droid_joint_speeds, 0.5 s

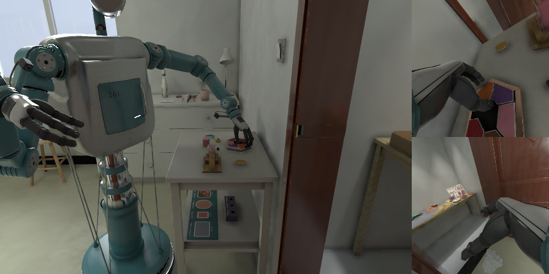R joints 8 23 44 137 58 -87 54, 424 -366 330, 54 66 -53, 80 -60 6, 96, tips 15 -12 123, 21 106 124, 4 106 125. L joints 48 78 -82 92 94 -9 -20, 447 428 26, 10 -4 -99, -92 37 -11, 52, tips 15 -14 125, 24 -81 126, 6 -80 126. Torso joints 332. Base. Camera 917 -629 485, -51 79 -34, 84 54 -2

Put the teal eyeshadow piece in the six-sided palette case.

[0.00, 0.00, 0.00, 0.00, 0.00, 0.00, 0.00, 0.00, 0.000, 0.000, 0.000, 0.000, 0.000, 0.000, 0.000, 0.000, 0.000, -0.02, 0.29, -0.02, 0.35, -0.32, 0.07, -0.07, 0.40, 0.000, 0.003, 0.000, 0.000, 0.000, 0.000, 0.000, 0.000, 0.000, 0.000, 0.000, 0.000, 0.000]
